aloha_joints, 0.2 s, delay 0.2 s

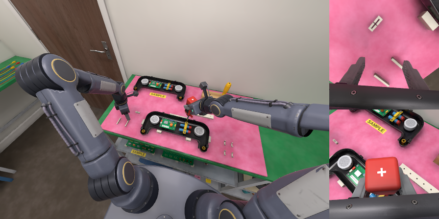R joints -13 25 13 116 -31 8 1, 480 13 209, 49 50 -72, 72 -69 0, 42. L joints 26 28 2 104 -29 43 -56, 417 384 64, 0 0 -100, -78 -62 0, 69. Torso joints 530. Base. Camera 43 22 716, 58 17 -79, 29 -96 0
[0.461, 0.494, 0.042, 1.813, -0.502, 0.751, -0.969, 0.63, -0.225, 0.434, 0.220, 2.025, -0.540, 0.147, 0.011, 0.38, 0.530, 0.000, 0.000, 0.000]

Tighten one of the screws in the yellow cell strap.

[0.460, 0.494, 0.042, 1.811, -0.502, 0.753, -0.969, 0.63, -0.206, 0.446, 0.226, 2.030, -0.544, 0.129, 0.009, 0.28, 0.529, 0.000, 0.000, 0.000]
